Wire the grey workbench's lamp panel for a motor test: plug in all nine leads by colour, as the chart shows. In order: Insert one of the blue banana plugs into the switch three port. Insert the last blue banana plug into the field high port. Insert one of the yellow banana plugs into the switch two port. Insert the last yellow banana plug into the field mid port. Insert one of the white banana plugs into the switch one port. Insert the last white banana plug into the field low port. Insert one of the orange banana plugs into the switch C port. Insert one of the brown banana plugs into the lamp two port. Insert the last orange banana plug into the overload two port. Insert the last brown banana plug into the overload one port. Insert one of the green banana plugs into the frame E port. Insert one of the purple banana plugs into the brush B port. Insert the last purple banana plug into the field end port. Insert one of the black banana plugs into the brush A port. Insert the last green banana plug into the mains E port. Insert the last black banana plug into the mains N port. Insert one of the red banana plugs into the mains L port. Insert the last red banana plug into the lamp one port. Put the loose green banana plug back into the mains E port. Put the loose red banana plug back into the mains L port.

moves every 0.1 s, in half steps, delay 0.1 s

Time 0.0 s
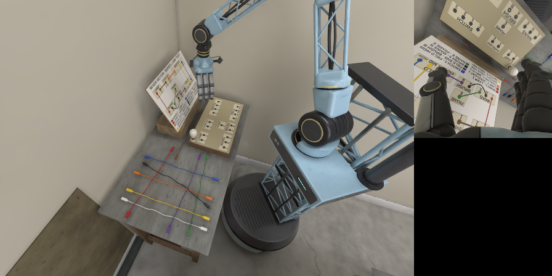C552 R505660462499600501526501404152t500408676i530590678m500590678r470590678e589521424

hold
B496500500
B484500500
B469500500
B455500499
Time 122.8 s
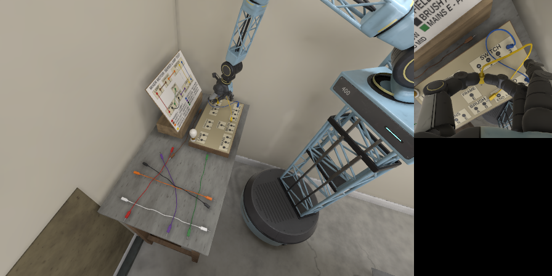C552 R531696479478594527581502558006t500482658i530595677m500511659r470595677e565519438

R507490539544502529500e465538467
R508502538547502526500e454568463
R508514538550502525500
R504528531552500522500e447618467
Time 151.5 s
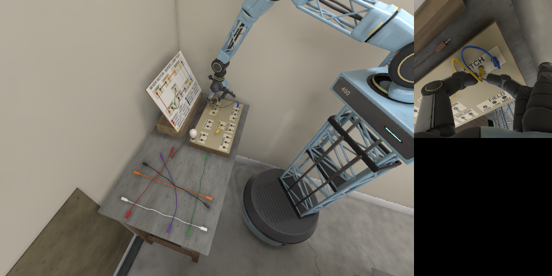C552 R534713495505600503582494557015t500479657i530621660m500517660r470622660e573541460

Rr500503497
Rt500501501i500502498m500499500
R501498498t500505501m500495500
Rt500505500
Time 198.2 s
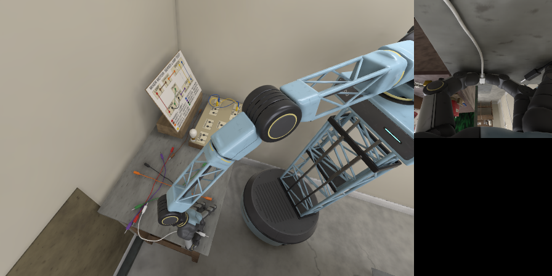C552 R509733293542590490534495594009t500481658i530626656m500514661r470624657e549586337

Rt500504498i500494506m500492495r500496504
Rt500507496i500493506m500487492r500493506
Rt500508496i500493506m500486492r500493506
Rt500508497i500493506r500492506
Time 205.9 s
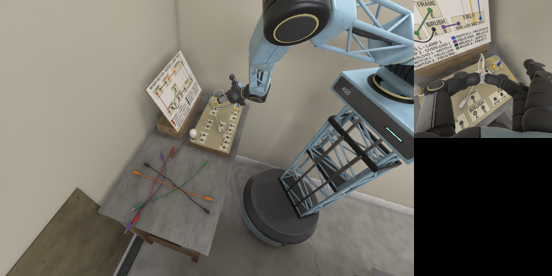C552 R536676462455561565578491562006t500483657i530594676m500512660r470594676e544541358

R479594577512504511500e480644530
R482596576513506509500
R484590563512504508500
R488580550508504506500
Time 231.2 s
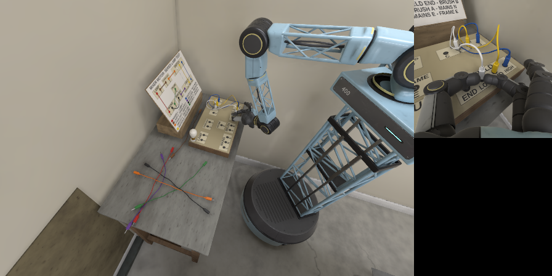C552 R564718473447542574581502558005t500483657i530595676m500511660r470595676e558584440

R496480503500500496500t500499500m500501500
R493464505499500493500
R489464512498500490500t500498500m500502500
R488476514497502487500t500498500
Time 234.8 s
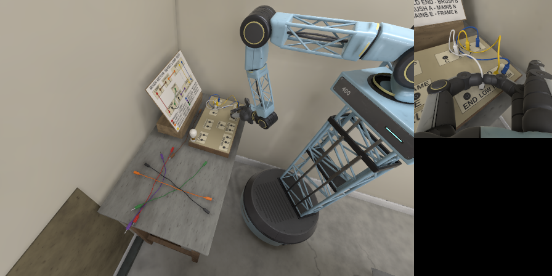C552 R562714475451547574582496557000t500488656i530604673m500508659r470606672e556574440

Rr500502499
hold
Rr500500499
R501514498t500512493i500505496m500479487r500499500
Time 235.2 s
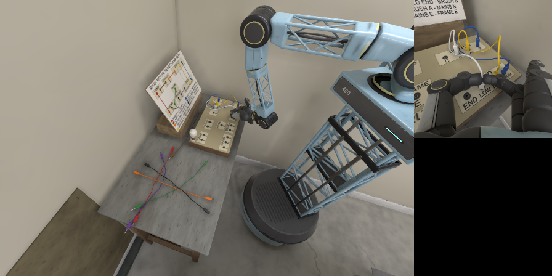C552 R562714475451547574582496557000t500488656i530604673m500508659r470606671e556574440

Rt500507496m500486492r500504497
R501512498t500496500i500514490m500501498r500514490
R501510498t500489501i500522483m500512501r500518486
R501506498t500488502m500514502r500514489
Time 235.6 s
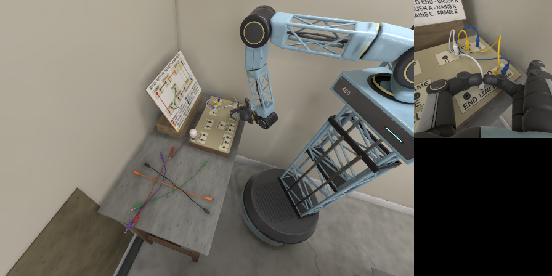C552 R562714475451547574582496557002t500486655i530613667m500511658r470616664e556574440

R503500495t500487504i500512490m500514502r500509493
R505494489t500488505m500506501
R511484483t500495501i500503497m500501500
R517478475t500500499
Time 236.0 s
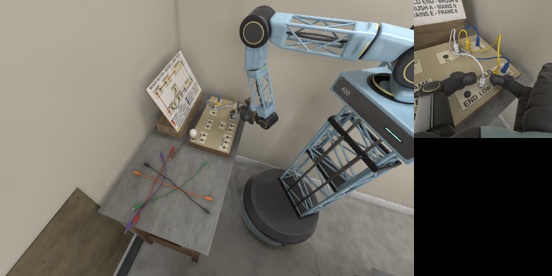C552 R563712473451547574582495557026t500474659i530623659m500523660r470625657e556573440

R523470464t500502499
R527464455t500502500i500503497m500499500
R523460445496500500500i500504496e486472479
R515460436490500497500
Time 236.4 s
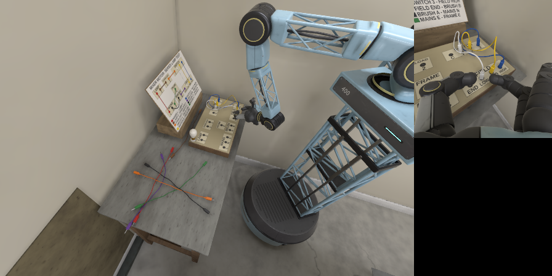C552 R568706465451548573582496557023t500475658i530622659m500522660r470625657e554569437

R499470423481498493500
R482482415472498488500
R467494410465498485500
R457502404462498483500
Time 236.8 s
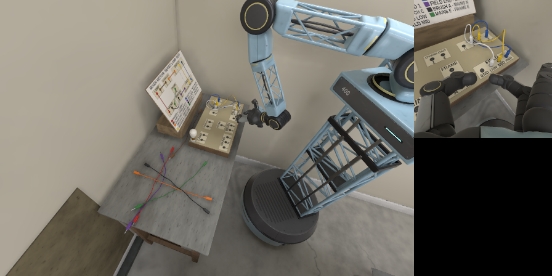C552 R566701448455563563581500559023t500476658i530622659m500522660r470625657e553555434

R453506402457496483500
R451506401457494483500
R452506404456494485500
R451506401456494485500
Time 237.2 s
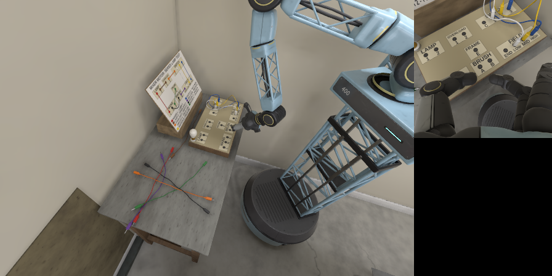C552 R558703427462583542580506560023t500476658i530622659m500522660r470625657e555540433

R451506401456494485500
R451506401457492483500
R451506401454492484500
R449506400454492484500
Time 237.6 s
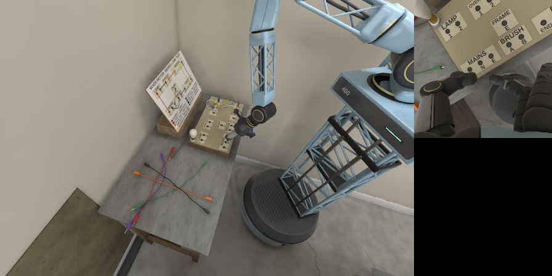C552 R549705406472595515579514560023t500476658i530622659m500522660r470625657e558531434

R450506403454492484500
R451506401454492484500
R451506401454492484500
R450506403454490484500
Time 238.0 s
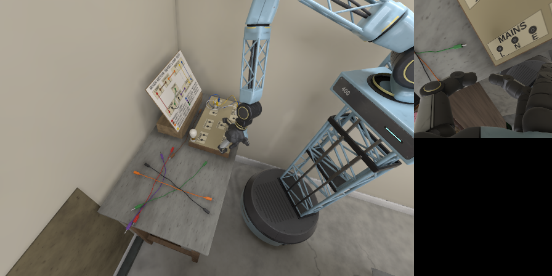C552 R541707385483598486578522559023t500476658i530622659m500522660r470625657e558530434

R450508403457488483500
R450510403458488481500
R451516401464486477500
R452522404470482476500e451548415
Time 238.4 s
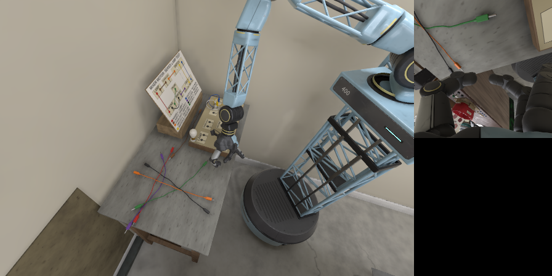C552 R532709364500592460577526558023t500476658i530622659m500522660r470625657e552537426

R454524409481480475500e449550393
R460526419493480474500e456548392
R462524425504478475500e460548384
R465526428514478478500e467542371
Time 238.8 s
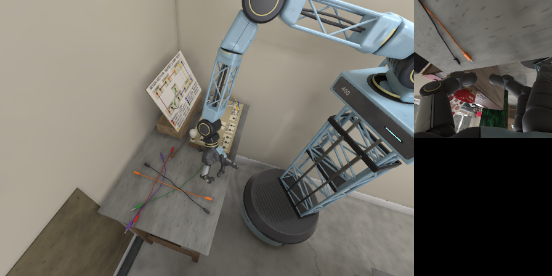C552 R525714347522587456572516567023t500476658i530622659m500522660r470625657e544546404

R465528431521478481500e473542363
R471528438525480486500e481540360
R478528451525482490500
R486522470518488496500
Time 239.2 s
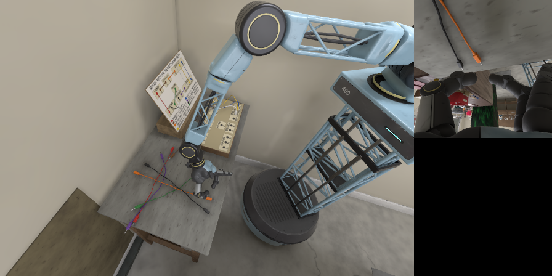C552 R519720335537589474563497578023t500476658i530622659m500522660r470625657e540554376

R494516486
R496508498
hold
hold
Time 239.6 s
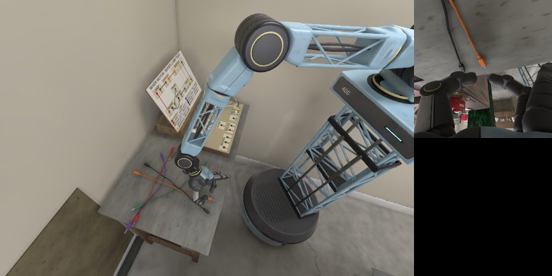C552 R518722333538590478561494579023t500476658i530622659m500522660r470625657e540557371

hold
hold
hold
hold
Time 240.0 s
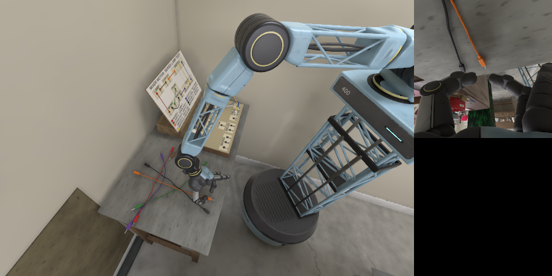C552 R519722333538590478561494579023t500476658i530622659m500522660r470625657e540557371

R501512498
R503524499500502500500
R503540499500504500500
R500546500500504500500
R502542501500504500500
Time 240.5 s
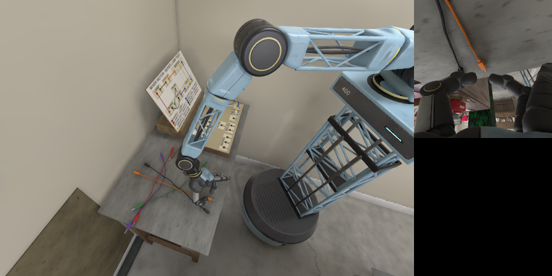C552 R519727333538590477562494578023t500476658i530622659m500522660r470625657e540563370

R500532500
R500520500
R501512498
R500506500i500502498
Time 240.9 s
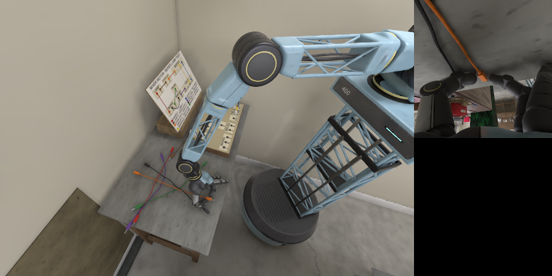C552 R519733333538590477563493577023t500476658i530623659m500522660r470625657e540568370

R502506501i500502498
R502506501i500503497
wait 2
Rt500502501i500502498m500496500
Rt500503501i500501499m500495500
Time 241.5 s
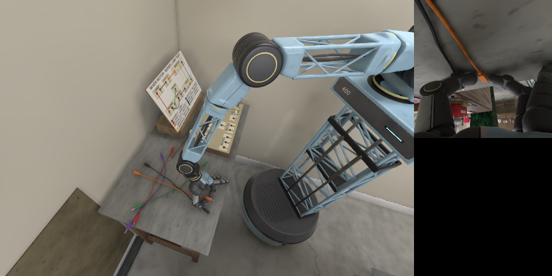C552 R519733332537590477563494577022t500477657i530623658m500522660r470625657e540568370

Rt500504501m500495500
Rm500495500
Rt500503501m500495500
Rt500503501m500495500
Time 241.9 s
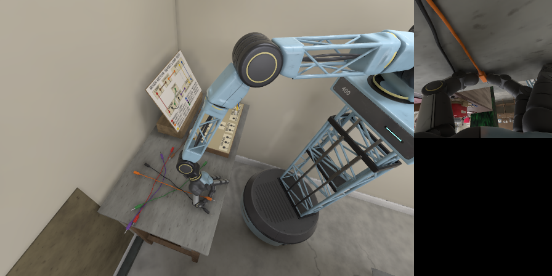C552 R519733332537590477563493577013t500480657i530623658m500516660r470625657e540568370

Rt500499500m500498499
Rt500503499i500499501m500493496r500497503
Rt500506497i500495504m500488493r500493506
R502506501t500507497i500491508m500487493r500491508
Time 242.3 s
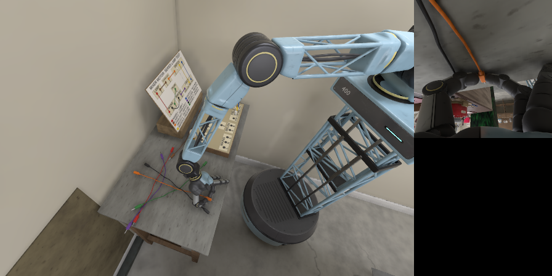C552 R519733332537590477563493577009t500481657i530623658m500513659r470624658e540568370

Rt500508497i500489509m500488494r500492506
Ri500489509r500492506
Ri500490508r500492506
Ri500489508r500492505
